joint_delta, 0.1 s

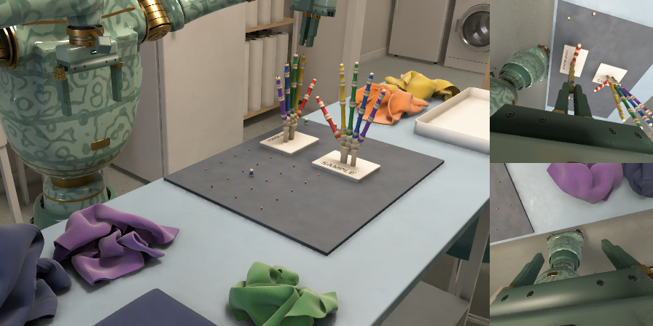R joints 125 44 -88 126 -105 116 -135, 381 -156 1040, 0 0 -100, 0 -100 0, 110. L joints 137 64 -106 80 -120 136 -123, 496 435 1091, -4 -16 -99, 100 0 -4, 11. Torso joints 242. Base. Camera 1269 -737 1391, -58 70 -43, 76 65 2

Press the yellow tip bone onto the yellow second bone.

L490502503506505492507490 B500500500
